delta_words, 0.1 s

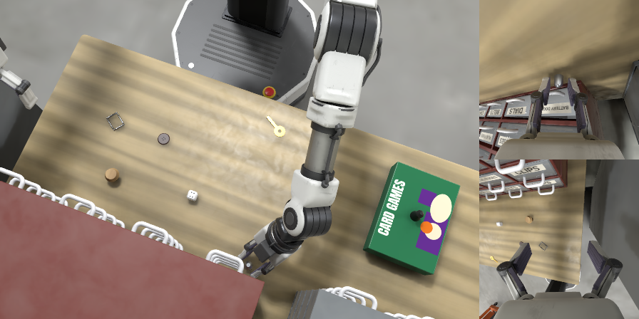R -434 893 364, 15 92 -36, -91 27 31, 96. L 28 1060 68, -42 85 -31, 59 0 -81, 32. Camera 1087, 0 96 26, 100 0 0

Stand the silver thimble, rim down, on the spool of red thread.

R right 0 tipaway 0 L left 1 down 3 near 1 tipaway 0
